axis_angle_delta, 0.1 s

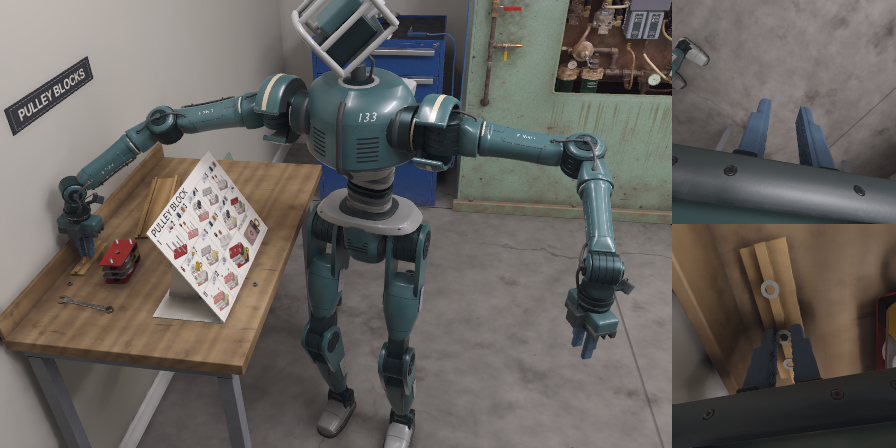R 386 -705 34, 3 -9 -100, -29 95 -9, 15. L 309 622 101, 0 0 -100, 80 60 0, 26. Base. Camera 1339 565 1042, -75 -37 -56, -42 91 -4

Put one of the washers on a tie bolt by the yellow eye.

right position: -0.3 0.7 3.5; rotation: 0.00 0.00 1.00 3.5; gripper: 1.2
left position: 0.0 0.0 0.0
base: 0.0 0.0 0.0
